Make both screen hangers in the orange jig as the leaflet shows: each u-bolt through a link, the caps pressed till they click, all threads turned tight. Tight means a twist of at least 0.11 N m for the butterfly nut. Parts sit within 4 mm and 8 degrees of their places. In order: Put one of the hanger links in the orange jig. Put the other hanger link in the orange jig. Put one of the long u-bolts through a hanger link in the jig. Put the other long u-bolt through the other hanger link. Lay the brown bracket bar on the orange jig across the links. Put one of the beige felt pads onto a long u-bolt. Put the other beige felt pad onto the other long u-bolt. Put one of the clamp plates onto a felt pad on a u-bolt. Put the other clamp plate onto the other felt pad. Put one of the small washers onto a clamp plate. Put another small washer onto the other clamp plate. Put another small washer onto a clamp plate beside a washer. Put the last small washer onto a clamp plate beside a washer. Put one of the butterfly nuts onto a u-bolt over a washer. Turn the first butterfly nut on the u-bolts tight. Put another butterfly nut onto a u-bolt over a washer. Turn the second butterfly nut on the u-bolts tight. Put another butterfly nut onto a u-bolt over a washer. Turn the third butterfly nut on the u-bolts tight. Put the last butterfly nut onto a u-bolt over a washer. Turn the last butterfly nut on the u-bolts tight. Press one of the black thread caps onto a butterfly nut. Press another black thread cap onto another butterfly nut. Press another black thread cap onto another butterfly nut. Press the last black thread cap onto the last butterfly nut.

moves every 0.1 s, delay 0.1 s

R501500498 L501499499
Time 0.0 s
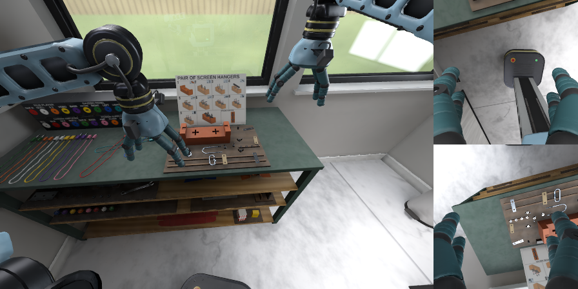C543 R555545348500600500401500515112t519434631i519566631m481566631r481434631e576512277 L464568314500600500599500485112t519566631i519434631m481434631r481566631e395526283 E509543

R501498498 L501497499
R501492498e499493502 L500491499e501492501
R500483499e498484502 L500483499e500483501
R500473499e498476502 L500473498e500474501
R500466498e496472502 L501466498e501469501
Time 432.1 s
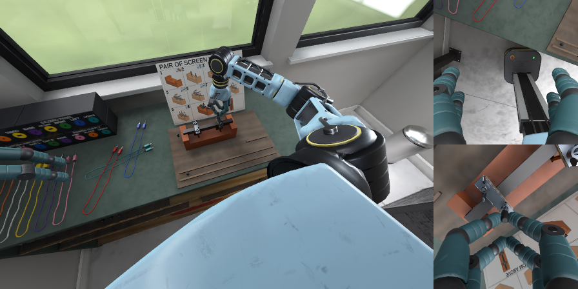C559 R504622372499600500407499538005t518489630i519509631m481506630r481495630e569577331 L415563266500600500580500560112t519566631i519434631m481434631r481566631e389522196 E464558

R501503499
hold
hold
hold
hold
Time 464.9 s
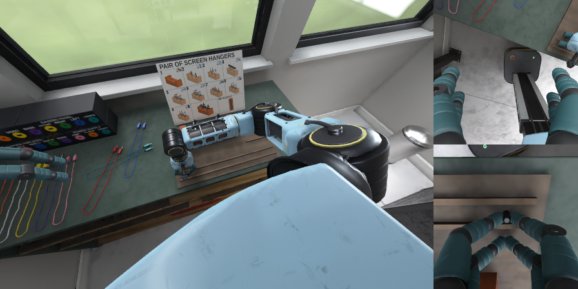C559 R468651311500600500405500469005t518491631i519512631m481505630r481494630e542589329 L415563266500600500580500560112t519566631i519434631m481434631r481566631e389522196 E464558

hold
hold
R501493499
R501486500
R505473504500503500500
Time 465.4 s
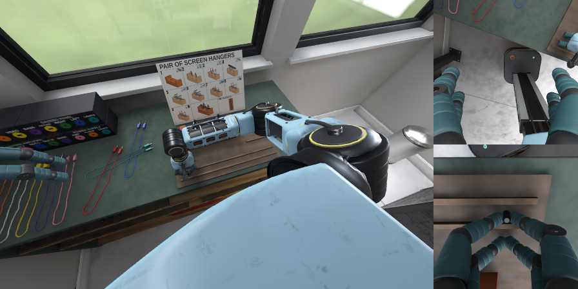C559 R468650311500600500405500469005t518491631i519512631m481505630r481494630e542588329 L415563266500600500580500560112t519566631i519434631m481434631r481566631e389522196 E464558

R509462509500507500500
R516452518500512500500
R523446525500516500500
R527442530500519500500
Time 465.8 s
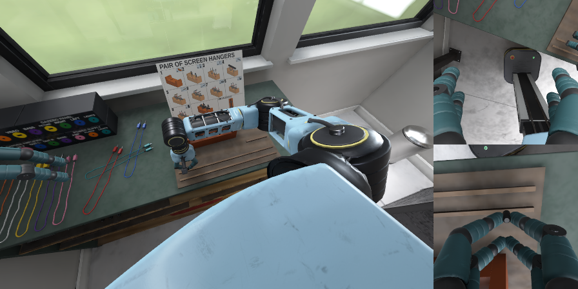C559 R471637316499600500402500479005t518491631i519512631m481505630r481494630e547584332 L415563266500600500580500560112t519566631i519434631m481434631r481566631e389522196 E464558

R530441532500522499500e527473512
R533445537500525499500e532472510
R537453542500528499500e536472507
R542467547500531500500
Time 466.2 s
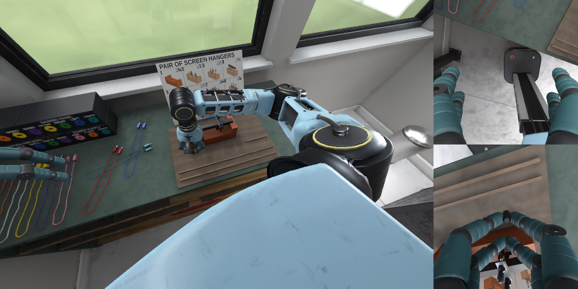C559 R481620327500600500400500504005t518491631i519512631m481505630r481494630e556575335 L415563266500600500580500560112t519566631i519434631m481434631r481566631e389522196 E464558

R546480552500534500500
R549490554500536500500
R550496555500536499500
R549498554500536499500
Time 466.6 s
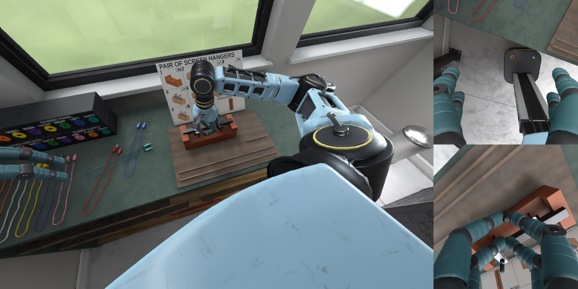C559 R493615341499600500406499535005t518491631i519512631m481505630r481494630e567570334 L415563266500600500580500560112t519566631i519434631m481434631r481566631e389522196 E464558

R546499552500534499500
R539499544501529500500
R530499533501522500500
R519499520501514500500
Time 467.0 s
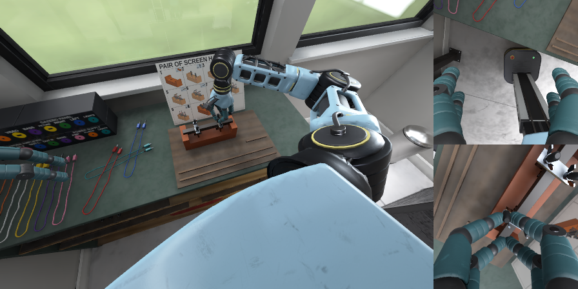C559 R507615358499600499426500567005t518491631i519512631m481505630r481494630e579565331 L415563266500600500580500560112t519566631i519434631m481434631r481566631e388522196 E464558

R510499510
hold
hold
hold
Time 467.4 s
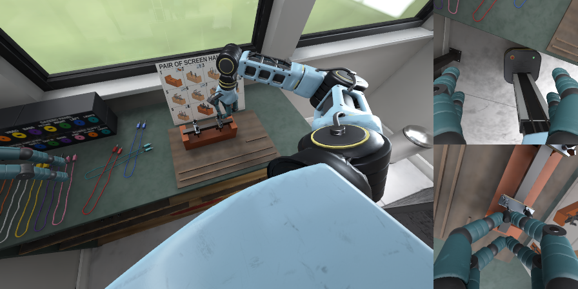C559 R510615361500600500431500572005t518491631i519512631m481505630r481494630e580564330 L415563266500600500580500560112t519566631i519434631m481434631r481566631e389522196 E464558

hold
R500508497
R499516496
R498520496
R498518497
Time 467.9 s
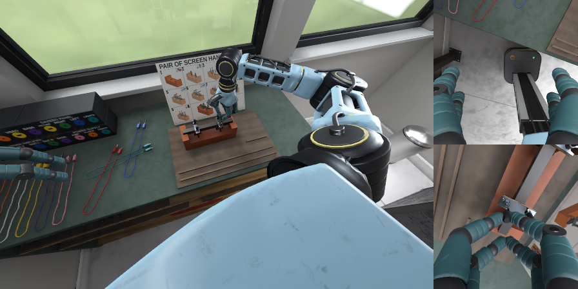C559 R510618360500600500431500572005t518491631i519512631m481505630r481494630e580565330 L415563266500600500580500559112t519566631i519434631m481434631r481566631e389522196 E464558

R499514498
R500511498
hold
hold
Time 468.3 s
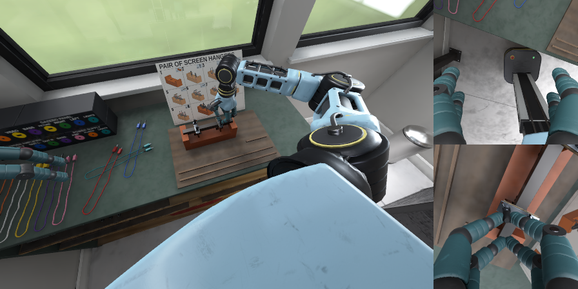C559 R509622360500600500431500572005t518491631i519512631m481505630r481494630e580566330 L415563266500600500580500559112t519566631i519434631m481434631r481566631e389521196 E464558

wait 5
R500499499
hold
hold
R500501499t500516492i500474485m500478486r500521487
R500504498i500473484m500477485r500523486
R501506498500500499500t500517492
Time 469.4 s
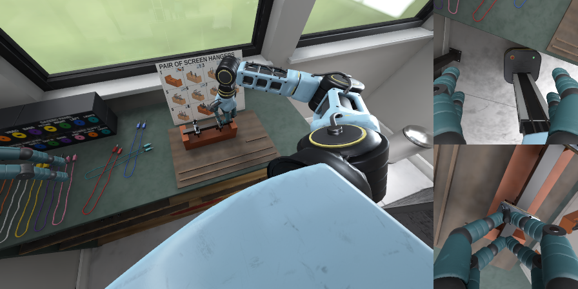C559 R509623360500600500431500572004t518491631i519511631m481505630r481494630e580566330 L415563266500600500580500560112t519566631i519434631m481434631r481566631e389521196 E464558

R501508498
R501509499
R501511499
R501511500
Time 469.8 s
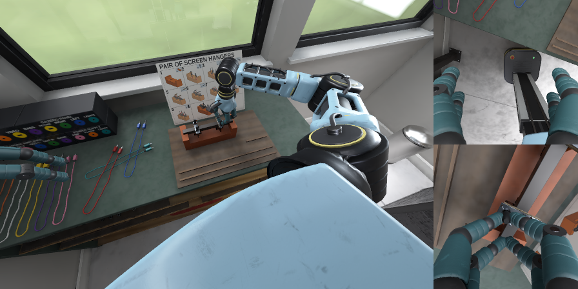C559 R509624360500600500431500572004t518491631i519511630m481504630r481494630e579567331 L415563267500600500580500560112t519566631i519434631m481434631r481566631e388522197 E464558

hold
hold
hold
hold
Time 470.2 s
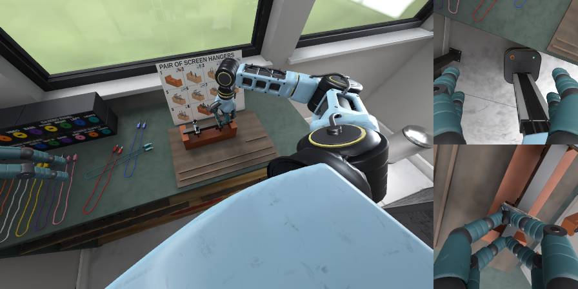C559 R509624361500600500431500572004t518491631i519510630m481504630r481494630e579567331 L415563267500600500580500560112t519566631i519434631m481434631r481566631e388522197 E464558

R501506500t500510496i500487495m500488494r500512494
R501503500t500501500i500501500m500501500r500501500
R501501501t500498500i500503500m500502500r500498500
R501499501t500496500i500504500m500504500r500496500
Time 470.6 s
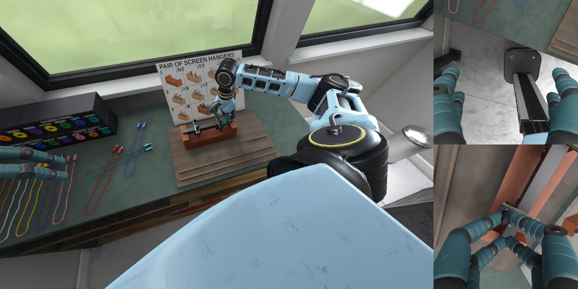C559 R509625360500600499431500572007t518489631i519512630m481507631r481493630e579567330 L415563267500600500580500560112t519566631i519434631m481434631r481566631e388522197 E464558

R501495500t500494500i500507501m500508500r500492500
R501492498501500500500t500494499i500508501m500509500r500492500
R501493497t500497500i500503501r500493501
Ri500500501
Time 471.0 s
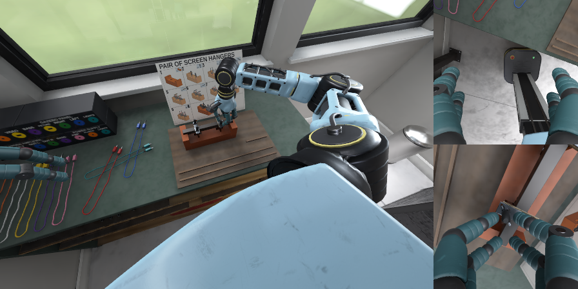C559 R509623360500600500431500572019t518483631i519518630m481514631r481486630e580567330 L415563266500600500580500559112t519566631i519434631m481434631r481566631e389521196 E464558

hold
hold
Rr500499500
hold
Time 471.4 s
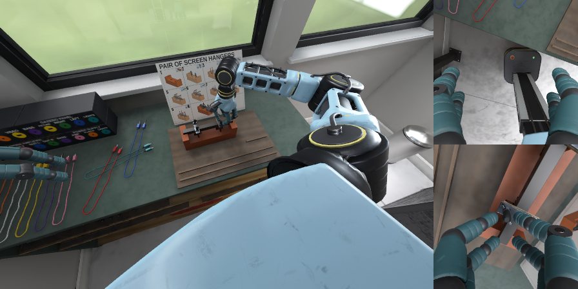C559 R509623360500600500431500572018t518483631i519517631m481516631r481484631e580567330 L415563266500600500580500560112t519566631i519434631m481434631r481566631e389521196 E464558

R501498499
R501494499
R501488500
R500480499
R498473497500498500500t500494500i500506500m500507500r500494500
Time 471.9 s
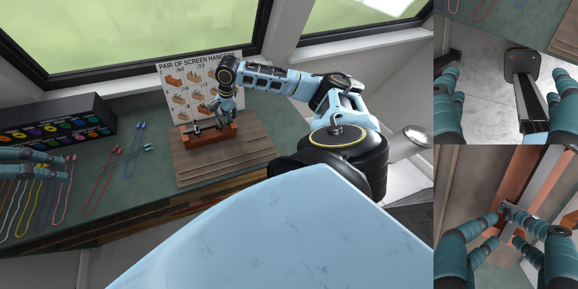C559 R509621360500600500431500572018t518483631i519517631m481516631r481483631e580566330 L415563266500600500580500560112t519566631i519434631m481434631r481566631e389521196 E464558

R492467489500490500500t500482500i500518500m500519500r500482500
R485463479500481500500t500475500i500525500m500526500r500474500
R479461471500474500500m500521500e486495509
R477463468500471500500m500513500
